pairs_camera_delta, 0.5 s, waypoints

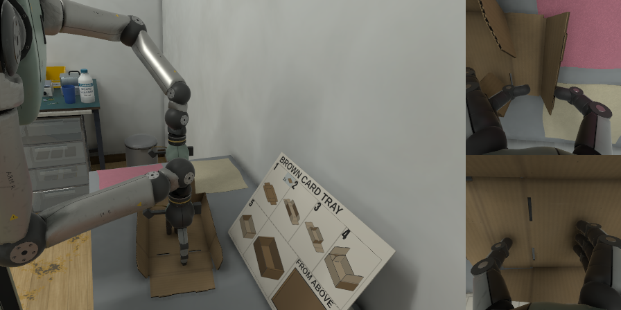R -150 251 922, -7 89 46, -30 -46 84, 106, tips 0 -63 145, 23 60 146, 0 61 147, -23 60 147. L -193 96 1138, -5 93 37, -22 -37 90, 36, tips 0 26 128, 23 -103 129, 0 -28 130, -23 -99 132. Base. Camera 670, 8 -89 -45

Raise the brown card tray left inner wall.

R: position x=-6 y=+18 z=+6 rotation rx=-0.5 ry=-0.5 rz=-0.5 grip=-15 thumb thumb_x=+0 thumb_y=+9 thumb_z=+2 index index_x=+0 index_y=-5 index_z=+2 middle middle_x=+0 middle_y=-1 middle_z=+0 ring ring_x=+0 ring_y=+0 ring_z=+1 | L: position x=+2 y=+4 z=-6 rotation rx=-0.6 ry=+0.1 rz=+0.1 grip=+1 thumb thumb_x=+0 thumb_y=+1 thumb_z=+3 index index_x=+0 index_y=+0 index_z=+0 middle middle_x=+0 middle_y=+0 middle_z=+0 ring ring_x=+0 ring_y=-4 ring_z=-4 | base forward=+0 left=+0 turn_left=+0.0
